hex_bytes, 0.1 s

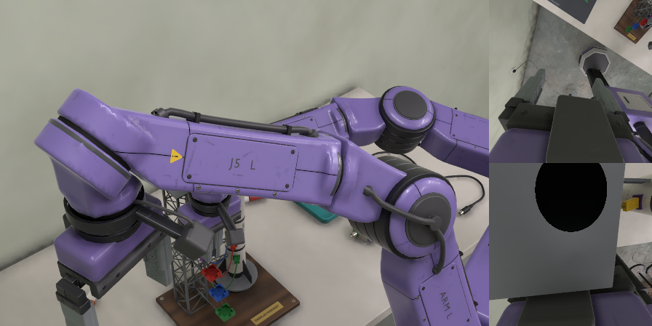R -71 908 825, -5 100 7, 78 0 62, 7. L -126 569 445, 0 100 0, 57 0 82, 94. Camera 1132, -1 65 76, 100 1 0

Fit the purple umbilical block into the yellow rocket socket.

8018027E7800800800FFF800800800800800800000
